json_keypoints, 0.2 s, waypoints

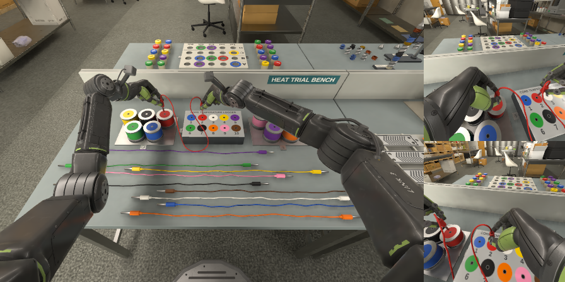R 679 35 117, 10 60 -79, 99 -10 5, 2, tips 13 36 124, 16 60 125, 6 45 62, -10 43 56, -22 42 50. L 686 199 131, 9 -61 -79, -100 -8 -4, 3, tips 14 -33 124, 16 -57 126, 7 -45 62, -10 -43 56, -22 -42 51. Base. Head 0 50. Camera 102 1 590, 64 0 -77, 0 -100 0
{"right": {"points": [667.2, -37.3, 211.6, 668.3, 36.2, 116.1, 690.0, 34.1, 117.2], "thumb": [13.3, 35.6, 123.9], "index": [15.6, 59.8, 125.3], "middle": [6.4, 45.1, 62.5], "ring": [-10.2, 43.3, 55.5], "little": [-22.1, 41.9, 50.3]}, "left": {"points": [675.3, 271.8, 225.4, 674.3, 197.6, 130.5, 696.9, 199.5, 131.5], "thumb": [13.8, -33.2, 124.2], "index": [16.0, -57.0, 125.7], "middle": [6.8, -44.8, 62.5], "ring": [-10.1, -43.5, 55.7], "little": [-21.8, -41.8, 51.1]}, "base": [0.0, 0.0, 0.000], "head": [-0.001, 0.873]}

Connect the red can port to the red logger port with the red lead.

{"right": {"points": [666.7, -36.7, 211.2, 668.7, 36.7, 115.8, 688.6, 34.8, 116.8], "thumb": [15.0, 44.0, 121.6], "index": [16.7, 51.9, 123.0], "middle": [6.3, 44.8, 63.2], "ring": [-10.3, 43.5, 55.4], "little": [-21.8, 41.9, 50.3]}, "left": {"points": [675.8, 272.3, 224.3, 676.0, 197.2, 130.1, 695.9, 198.9, 131.0], "thumb": [15.7, -43.2, 121.3], "index": [18.0, -47.0, 121.7], "middle": [6.7, -44.8, 62.5], "ring": [-10.3, -43.7, 55.2], "little": [-21.4, -41.8, 51.2]}, "base": [-0.2, 0.1, 0.000]}
